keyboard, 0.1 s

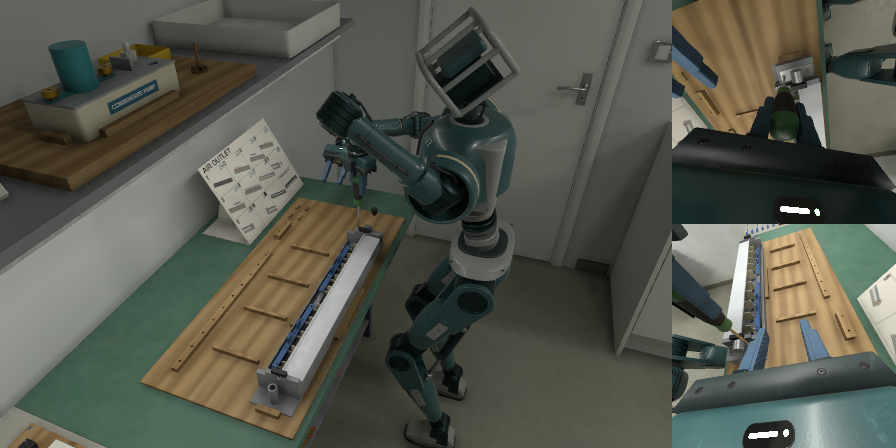R -36 812 1396, -32 50 -81, -93 0 37, 44. L 45 788 1298, 0 100 0, 64 0 -77, 29. Base. Camera 1828, -2 58 82, 100 3 0

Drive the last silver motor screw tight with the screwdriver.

L> f2 x29
